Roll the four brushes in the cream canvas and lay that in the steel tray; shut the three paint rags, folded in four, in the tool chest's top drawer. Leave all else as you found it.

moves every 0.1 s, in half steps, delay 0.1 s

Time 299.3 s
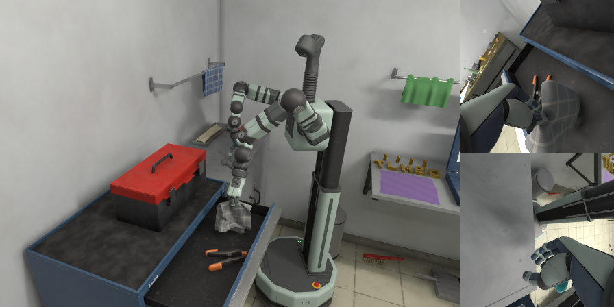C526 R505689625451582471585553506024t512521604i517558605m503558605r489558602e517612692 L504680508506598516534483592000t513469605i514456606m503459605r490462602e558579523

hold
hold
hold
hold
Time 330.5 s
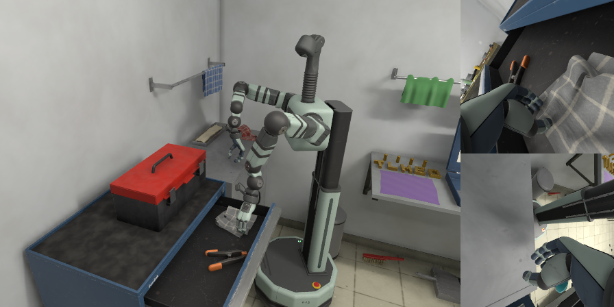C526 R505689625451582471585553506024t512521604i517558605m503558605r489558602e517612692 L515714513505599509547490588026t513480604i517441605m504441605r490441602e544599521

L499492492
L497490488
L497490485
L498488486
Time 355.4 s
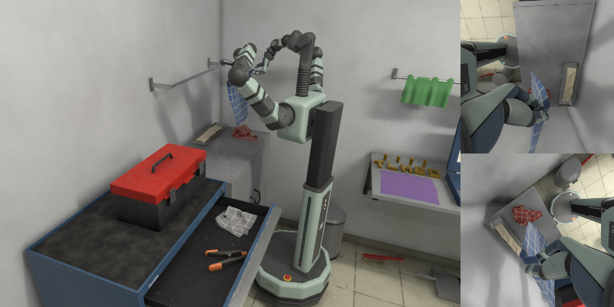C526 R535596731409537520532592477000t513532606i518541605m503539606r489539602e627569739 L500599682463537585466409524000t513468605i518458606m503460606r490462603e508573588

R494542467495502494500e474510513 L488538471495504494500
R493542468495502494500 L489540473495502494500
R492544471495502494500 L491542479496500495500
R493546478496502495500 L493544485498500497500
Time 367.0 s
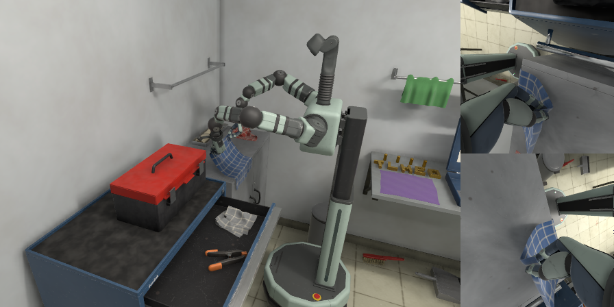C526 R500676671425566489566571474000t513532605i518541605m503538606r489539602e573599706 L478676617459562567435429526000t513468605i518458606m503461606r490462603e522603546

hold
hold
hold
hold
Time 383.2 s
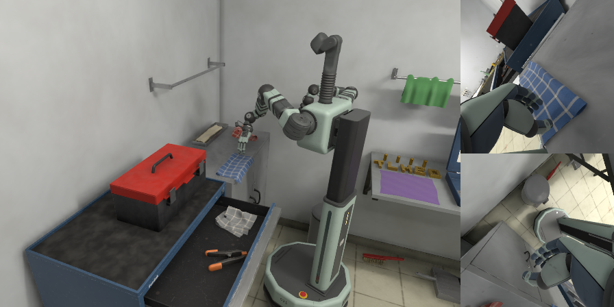C526 R603683731423559522546577455024t513521604i518557605m503558605r489558602e686624721 L519696665500600500537500593030t513482604i517439606m503439605r490439602e548604645

L499498496
R499500496
hold
R499498496
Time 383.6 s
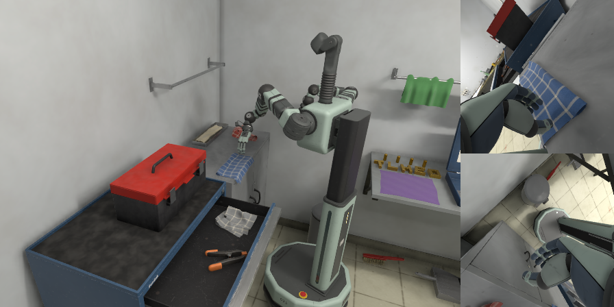C526 R603683731423559522546577455024t513521604i518557605m503558605r489558602e686624722 L519696665500600500537500593030t513482604i517439606m503439605r490439602e548604644

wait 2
L502506496
L502512496
L502520496
L503524497
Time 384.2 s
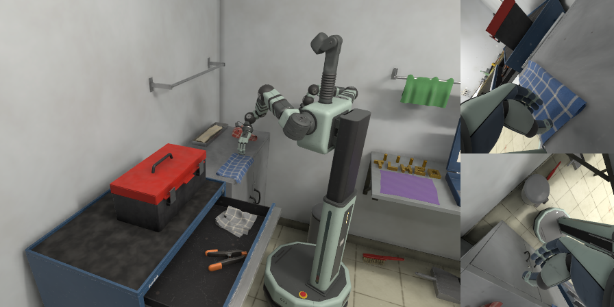C526 R603683731423559522546577455024t513521604i518557605m503558605r489558602e686624722 L519697665500600500537500593030t513482604i517439606m503439605r490439602e548605645

L504524496
L503520497
L501516499
L500512497
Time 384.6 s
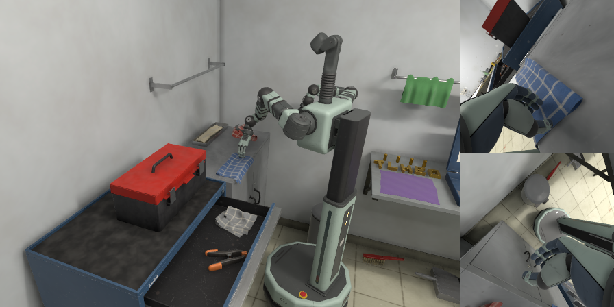C526 R603683731423559522546577455024t513521604i518557605m503558605r489558602e686624722 L520702665500600500536500593030t513482604i517439606m503439605r490439602e547609646

L500508494
L500504494
hold
hold
hold
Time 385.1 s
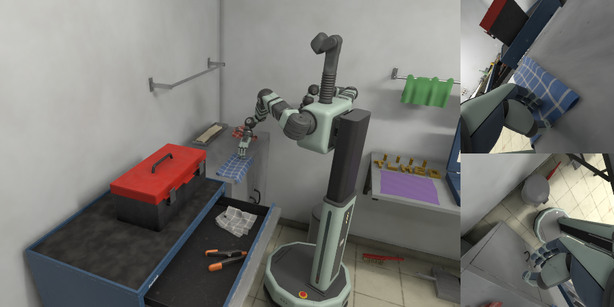C526 R603683731423559522546577455024t513521604i518557605m503558605r489558602e686624722 L520704665500600500537500593029t513482604i517439605m503440605r490439602e547610646

Lt500497500i500503500m500503500r500502500
Lt500495500i500506500m500505500r500504500
Lm500505500
Lt500496500i500506500m500505500r500504500
Lt500496500i500506500m500505500r500504500
Li500506500m500505500r500504500
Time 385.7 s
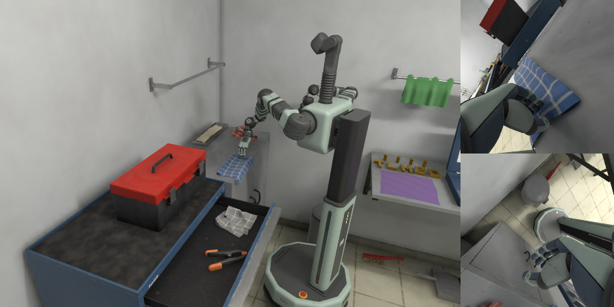C526 R603683731423559522546577455024t513521604i518557605m503558605r489558602e686624722 L520704665500600500537500593019t513477604i517445606m503445605r490443602e547610646

Lt500496500i500507500m500505500r500504500
Lt500496500i500507500m500505500r500504500
Lt500495500i500507499m500505500r500504500
Lt500494500i500508499m500505500r500504500
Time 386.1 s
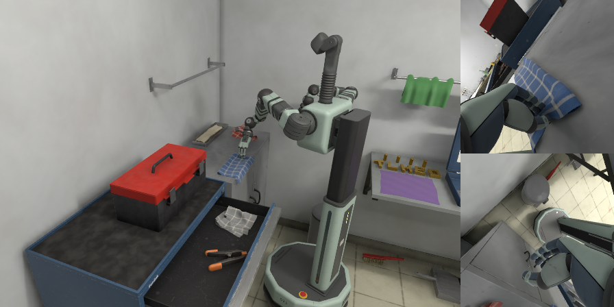C526 R603683731423559522546577455024t513521604i518557605m503558605r489558602e686624722 L520704665500600500536500593011t513475605i518452606m503452605r490449602e547610646

Lt500493499i500508498m500505499r500504500
L500502497t500493500m500506500r500504500
Lt500492499i500506498r500504500
Lt500497499i500501500m500506500r500504500
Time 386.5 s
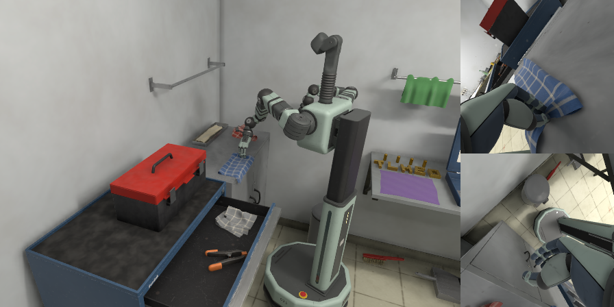C526 R603683731423559522546577455024t513521604i518557605m503558605r489558602e686624722 L520704665500600500536500593003t512472605i518457606m503456606r490453602e547610646

Lt501488497i499505498m501504498r500506500
Lt502480493i498510496m501506496r500507500
Lt503472489i498514494m501507495
Lt503473489
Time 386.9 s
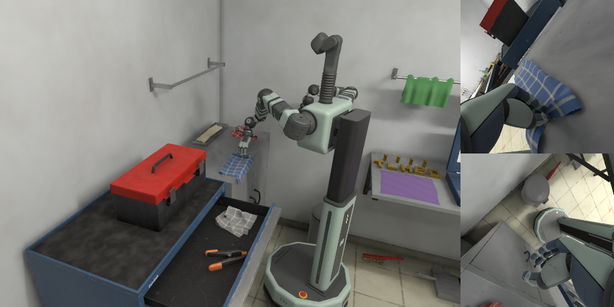C526 R603683731423559522546577455024t513521604i518557605m503558605r489558602e686624722 L520704665500600500536500593001t512471606i518458606m503457606r490459602e547610646

hold
hold
Lt503473489m501509496
hold
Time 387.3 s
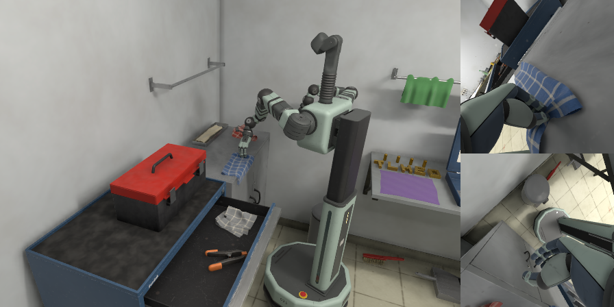C526 R603683731423559522546577455024t513521604i518557605m503558605r489558602e686624722 L520704665500600500537500593000t513471606i519458605m503457606r489461602e547610646

Li497514494
hold
hold
hold
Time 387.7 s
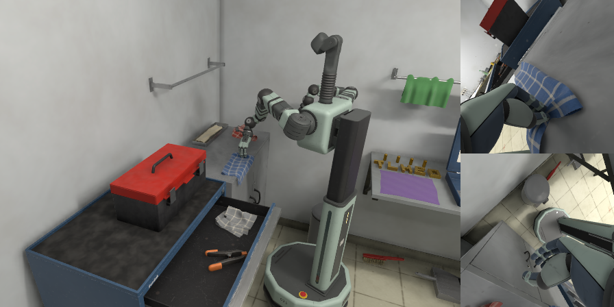C526 R603683731423559522546577455024t513521604i518557605m503558605r489558602e686624722 L520704665500600500536500593000t513471606i519458605m504457606r490461602e547610646

hold
L500500497
L499496496
L500492494
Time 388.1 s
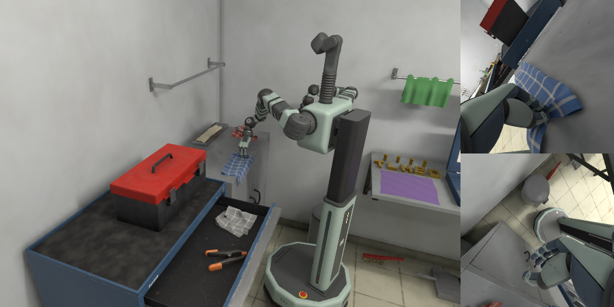C526 R603683731423559522546577455024t513521604i518557605m503558605r489558602e686624722 L520704665500600500537500593000t513471606i519459605m504457607r490461602e547610646

L499486493
L499482493
L500480492504500499500
L499480490506500497500
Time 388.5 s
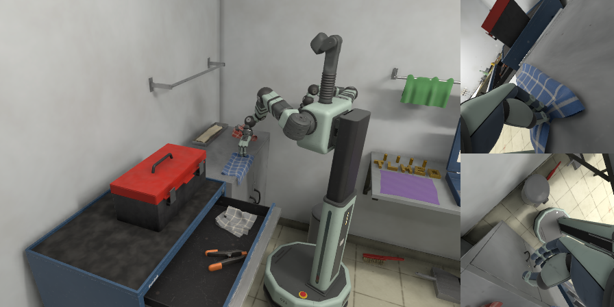C526 R603683731423559522546577455024t513521604i518557605m503558605r489558602e686624722 L520701664500600500537500593000t513471606i519459605m504457607r490462602e546606644

L495480488507500496500
L496480487509500497500
L498478489510500496500
L499482490507500496500
